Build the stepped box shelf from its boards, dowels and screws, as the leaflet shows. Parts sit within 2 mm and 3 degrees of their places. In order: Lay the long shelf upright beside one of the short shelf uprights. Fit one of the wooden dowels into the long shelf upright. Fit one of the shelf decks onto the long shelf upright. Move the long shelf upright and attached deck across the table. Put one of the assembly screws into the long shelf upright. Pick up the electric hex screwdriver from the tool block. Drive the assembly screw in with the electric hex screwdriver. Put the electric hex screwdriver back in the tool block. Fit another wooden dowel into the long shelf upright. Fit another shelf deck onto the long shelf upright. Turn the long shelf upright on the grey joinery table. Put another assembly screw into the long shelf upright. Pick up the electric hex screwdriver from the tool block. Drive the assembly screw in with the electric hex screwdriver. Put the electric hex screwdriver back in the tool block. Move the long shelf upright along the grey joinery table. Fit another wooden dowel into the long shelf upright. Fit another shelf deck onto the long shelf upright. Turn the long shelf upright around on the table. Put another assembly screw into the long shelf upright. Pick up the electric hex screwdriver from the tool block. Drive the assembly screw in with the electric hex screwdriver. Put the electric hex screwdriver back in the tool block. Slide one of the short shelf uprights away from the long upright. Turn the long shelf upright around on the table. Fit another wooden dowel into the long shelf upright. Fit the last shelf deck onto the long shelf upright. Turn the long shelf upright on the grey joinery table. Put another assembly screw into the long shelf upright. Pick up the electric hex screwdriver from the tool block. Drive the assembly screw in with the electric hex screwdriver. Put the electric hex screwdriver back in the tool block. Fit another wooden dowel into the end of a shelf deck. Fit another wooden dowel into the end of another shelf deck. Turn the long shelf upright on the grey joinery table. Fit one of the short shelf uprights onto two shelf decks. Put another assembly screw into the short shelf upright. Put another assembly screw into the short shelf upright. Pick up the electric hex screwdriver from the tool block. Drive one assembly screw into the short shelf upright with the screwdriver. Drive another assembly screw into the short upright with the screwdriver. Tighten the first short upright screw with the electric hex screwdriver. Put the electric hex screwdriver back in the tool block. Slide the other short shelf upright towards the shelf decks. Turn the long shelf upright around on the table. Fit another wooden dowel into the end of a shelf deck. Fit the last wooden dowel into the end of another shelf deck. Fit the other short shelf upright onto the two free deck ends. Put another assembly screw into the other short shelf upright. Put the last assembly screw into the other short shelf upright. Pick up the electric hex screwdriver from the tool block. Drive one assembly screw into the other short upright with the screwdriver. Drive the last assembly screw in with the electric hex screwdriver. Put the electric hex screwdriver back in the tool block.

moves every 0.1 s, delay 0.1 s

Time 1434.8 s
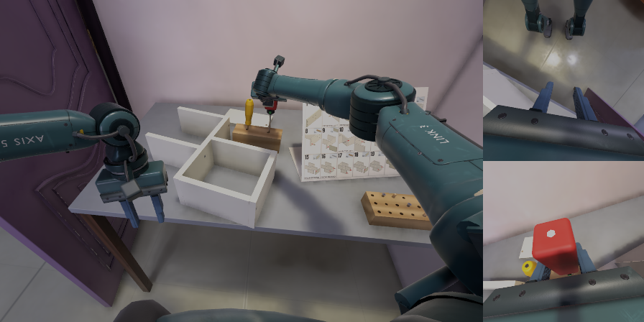C541 R526589439520556580597498477042e557544334 L451602317504598481403499476040e400528275 E478542

hold
R499502500
hold
hold
hold
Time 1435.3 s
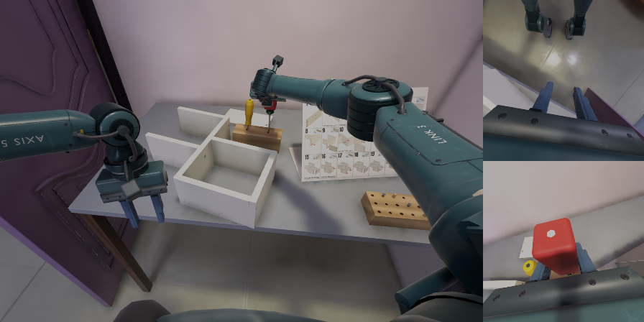C541 R525589439520557580597498477042e556544334 L451602317504598481403499476040e400528275 E478542

hold
R498497501
R498497502
R498498503
R498499503
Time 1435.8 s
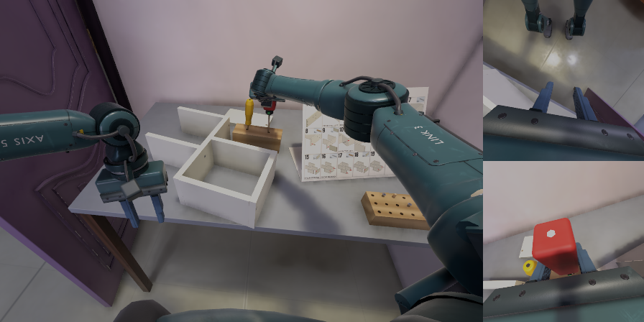C541 R525590440520557579597498477042e554545334 L451602317504598481403499476040e400528275 E478542

hold
hold
hold
R500504499
R501510498
